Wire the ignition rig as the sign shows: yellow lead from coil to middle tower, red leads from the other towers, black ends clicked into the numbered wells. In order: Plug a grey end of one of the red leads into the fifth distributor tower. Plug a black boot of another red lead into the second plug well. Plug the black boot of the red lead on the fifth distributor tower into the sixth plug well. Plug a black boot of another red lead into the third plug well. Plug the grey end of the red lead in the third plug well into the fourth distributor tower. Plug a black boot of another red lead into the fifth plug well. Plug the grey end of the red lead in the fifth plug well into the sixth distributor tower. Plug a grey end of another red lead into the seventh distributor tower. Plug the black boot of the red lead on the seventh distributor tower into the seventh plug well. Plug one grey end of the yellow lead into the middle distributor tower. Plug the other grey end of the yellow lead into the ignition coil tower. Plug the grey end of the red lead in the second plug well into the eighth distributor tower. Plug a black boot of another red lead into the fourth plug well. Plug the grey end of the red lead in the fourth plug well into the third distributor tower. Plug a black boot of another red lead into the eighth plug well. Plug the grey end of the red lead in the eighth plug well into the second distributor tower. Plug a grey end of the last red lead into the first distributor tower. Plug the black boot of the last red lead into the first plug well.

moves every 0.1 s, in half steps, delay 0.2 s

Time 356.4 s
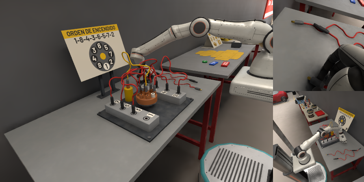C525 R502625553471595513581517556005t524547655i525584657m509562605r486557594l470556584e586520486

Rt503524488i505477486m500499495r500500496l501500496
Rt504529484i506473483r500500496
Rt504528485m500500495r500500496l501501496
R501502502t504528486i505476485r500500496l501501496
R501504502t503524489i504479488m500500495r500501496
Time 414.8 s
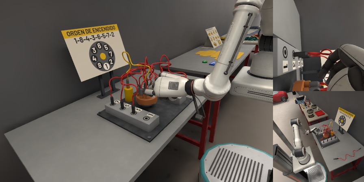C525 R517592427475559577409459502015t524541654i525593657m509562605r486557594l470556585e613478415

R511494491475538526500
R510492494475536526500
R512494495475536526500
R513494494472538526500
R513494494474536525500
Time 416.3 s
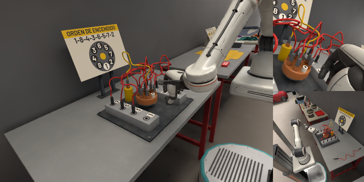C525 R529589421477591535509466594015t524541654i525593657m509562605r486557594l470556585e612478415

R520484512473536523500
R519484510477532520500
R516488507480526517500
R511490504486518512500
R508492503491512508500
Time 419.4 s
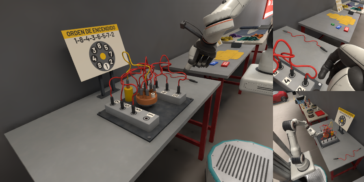C525 R559563449464591520550501587015t524541654i525593657m509562605r486557594l470556585e653456448

R492482623502510499500
R485496624502510499500
R479506623502508499500
R476512623502508499500
R475518621
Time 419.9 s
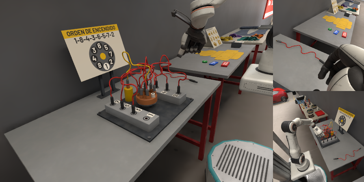C525 R557557482467592521556501583015t524541654i525593657m509562605r486557594l470556585e655454457

R475522621503506500500
R474526620
R474528617
R474532617
R473534616
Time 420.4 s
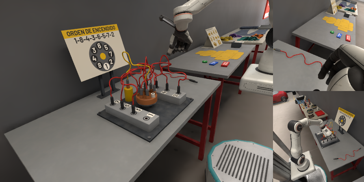C525 R550563515469593522560500580015t524541654i525593657m509562605r486557594l470556585e644458466

R471536617503498503500
R472536618503494503500
R475536616504494505500
R474538614504494505500
R474542614503492503500
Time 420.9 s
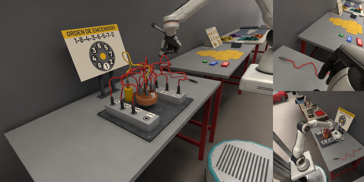C525 R541573547468592522557501582015t524541654i525593657m509562605r486557594l470556585e633466479

R475544616503492503500
R475544616504494505500
R476546613504494505500
R476548610504494505500
R476552610504494505500
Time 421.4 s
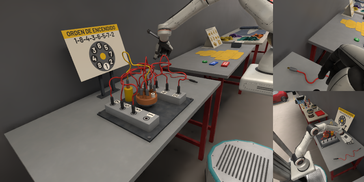C525 R533586581465592520551501586015t524541654i525593657m509562605r486557594l470556585e624481495

R475560609
R476566602504498502500
R479570574
R482566544
R487554522
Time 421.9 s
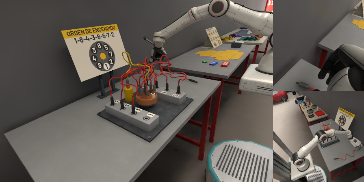C525 R526601606464591519548500587015t524541654i525593657m509562605r486557594l470556585e616505510

R492540509
R497520503
R500506500
hold
hold
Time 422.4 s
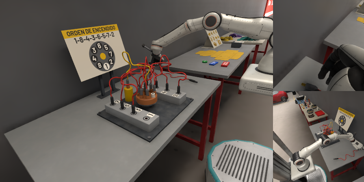C525 R523612610463591520548500587015t524541654i525593657m509562605r486557594l470556585e614515512

hold
R502498499
hold
hold
R502498499
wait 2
R505518509500498500500
R507540518
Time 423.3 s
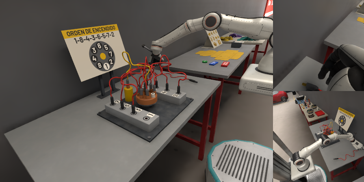C525 R523612610463591521549500587015t524541654i525593657m509562605r486557594l470556585e613515512

R508550522498496501500
R504542520
R502534514500498500500
R495530507
R494518502
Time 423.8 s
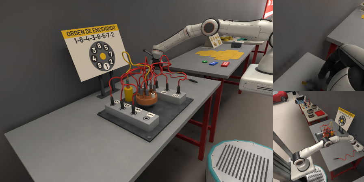C525 R524624615463591519546501589015t524541654i525593657m509562605r486557594l470556585e613526515

R497510500
R500504500
hold
Ri499501500
Rt501499501
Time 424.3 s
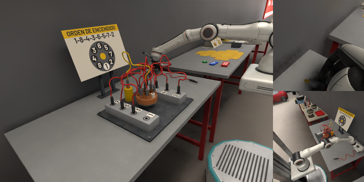C525 R522627616463591519546500589015t524541654i524592656m509562605r486557594l470556585e613531515

Rt501502501i500498501
Rt500504501i500496501
hold
R503502497t499503500i500495500
Rt500502500i501495500
Rt500502500i501495500
Rt500503500i501495500
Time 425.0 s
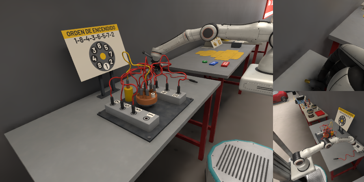C525 R522627616463591519546500589008t525545655i525587656m509562605r486557594l470556585e613531515

Rt499503500i500495500
Rt500499500i500499500
Rt500509496i501491495m500500498r500500498l501500498
Rt502520490i504482489m500499495r500500496l501500496
R504500499t503528485i505475483r500500496
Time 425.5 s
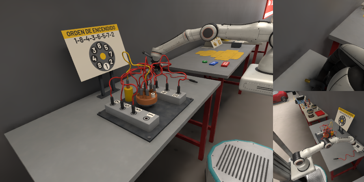C525 R522627616463591519546500589004t525547654i526582657m509562605r486557594l470556585e613531515

Rt503523488i504478486m500500495r500500496l501501496
Rt503521491i501480489m500500495r500500496l501501496
Rt503516493i502484492r500500496
Rt502512496i502488495m500500496r500501496l500501497
Rt502515494i503485493m500500496r499501496l500501497
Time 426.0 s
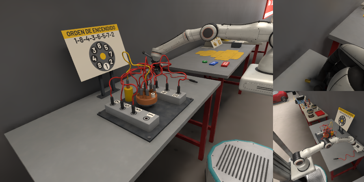C525 R522627616463591519546500589000t525550653i526580655m509561597r486557587l470557579e613531515

Rt502518492i502482490m500500496r499501496l500501497
R500488497502498499500t503522489i504478487m500501496r499501496l500501497
R499462493502494499500t504525487i501476485l500501497
R494440481503486495500t506526486i495480487m500502498r500502498l500501498
R489430465505470488500t507522488i501482489m500502498r500502498l500501498
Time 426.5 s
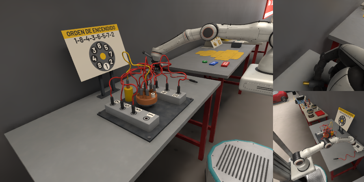C525 R522625615463591519545500589000t522550654i532578655m509562591r486558581l469558574e613527515

R486436449506460482500i504481488m500502498
R486444444508456482500t506526485i504478486r499502499
R486448441508454482500t506528483i505476484
R489452441508454482500t506528484
R492454441508456482500l500500501
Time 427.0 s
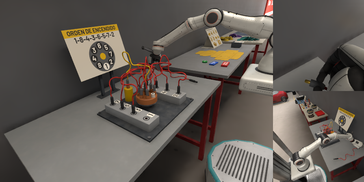C525 R519609603470594514513489599001t524550654i527579656m509564588r486561579l469560572e616504509

R496458437510456481500
R499462435511456482500
R502466435510456484500
R508468435508456482500
R511470433510456481500
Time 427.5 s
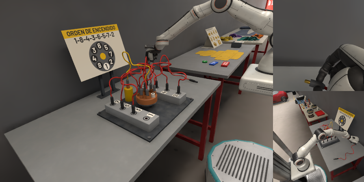C525 R518598586482597515469480593001t524550654i527579656m509564588r485561579l468560572e621488501

R515476432512456480500
R521482435510456481500
R523486444508456485500
R520490459503454492500
R518494472500452497500
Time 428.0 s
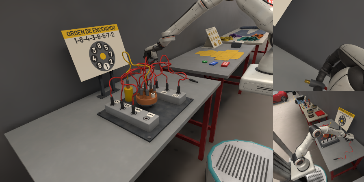C525 R521591568492597521430480568001t524550654i527579656m509564588r485561579l468560572e629475494

R519496476497452500500
R522498473497452503500
R522498473498452504500
R524496466503452500500
R532496449509454495500t507528484l501500500
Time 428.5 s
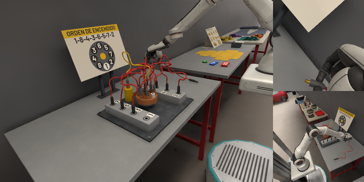C525 R526590559484597518405480525001t524550654i527579656m509564588r485561579l468560572e637471497

R538494436515456493500
R542496430518456490500
R545498430518456490500
R546500431516456491500
R548500433515454493500
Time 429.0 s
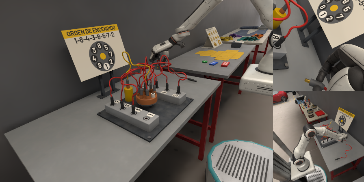C525 R534589544483595525402486484001t526550654i527579656m509564588r485561579l468560572e644464491

R548498433513454494500
R549498431513454497500
R551498427511452498500
R551496430509456498500
R547496441506464498500
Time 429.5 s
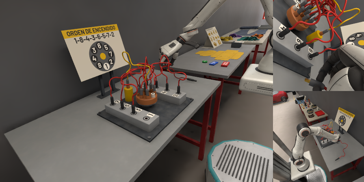C525 R549588523473591530421497438001t526550654i527579656m509564588r485561579l468560572e652458485

R539496453503474497500
R528498465
R519498479
R509500492
hold
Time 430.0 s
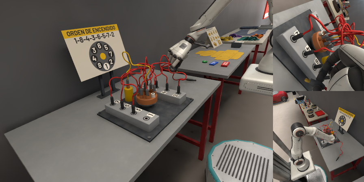C525 R557587511468590528435500424001t526550654i527579656m509564588r485561579l468560572e658454480

Rt505525486i504479488
Rt505521488i503483490m500501498r500502497l500501498
Rt504517491i503487493m500501497r500501497
Rt502513494i502490495m500500498r500501498
R503498500500498500500m500499501l501499501 B498500500
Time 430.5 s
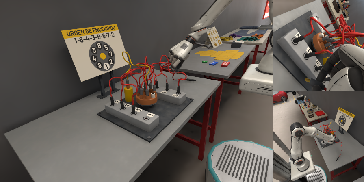C525 R558588510468591527435500424002t527550654i526580656m509565587r485562578l468560571e658454480

Rr500500501 B488500500
B473500500
Ri502488494m500500501r500499501 B459500499
Rm500500501l501500501 B451501499
Rt500512495 B452501500
